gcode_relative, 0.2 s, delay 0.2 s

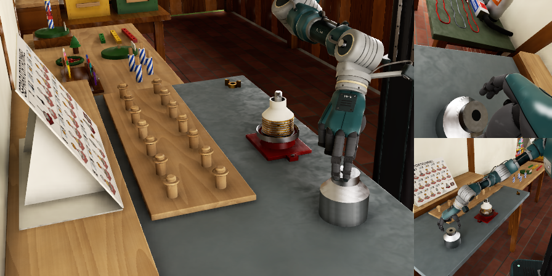R 608 195 114, 0 -1 -100, 95 30 -1, 74, tips 15 2 125, 24 90 125, 7 93 126, -10 40 66, -22 39 59. Base. Camera 1467 656 615, -65 -63 -42, -68 73 -4

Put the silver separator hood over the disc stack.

G91 G1 X-0.1 Y-0.3 Z-1.5 A0.0 B0.0 C0.0 S43.2
M100 (thumb) 0.1 5.8 0.0
M100 (index) 0.0 -6.6 0.0
M100 (middle) 0.0 -7.8 0.0
